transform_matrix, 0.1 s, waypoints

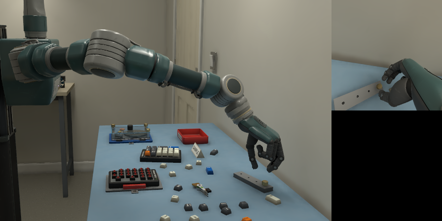R 696 -427 918, 0 0 -100, 88 -48 0, 23, tips 15 28 125, 23 65 125, 6 66 125, -10 40 65, -21 39 59. Base. Camera 297 -1285 1246, 15 97 -20, 99 -15 1
matrix: 0.481 0.877 -0.001 0.696 0.877 -0.481 0.003 -0.427 0.002 -0.002 -1.000 0.918; gripper: 0.023; thumb: 0.015 0.028 0.125; index: 0.023 0.065 0.125; middle: 0.006 0.066 0.125; ring: -0.010 0.040 0.065; little: -0.021 0.039 0.059
base: 0.000 0.000 0.000

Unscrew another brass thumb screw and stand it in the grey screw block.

matrix: 0.866 0.500 0.002 0.668 0.500 -0.866 0.004 -0.371 0.003 -0.003 -1.000 0.934; thumb: 0.016 0.027 0.125; ring: -0.010 0.040 0.066
base: 0.000 -0.001 0.000
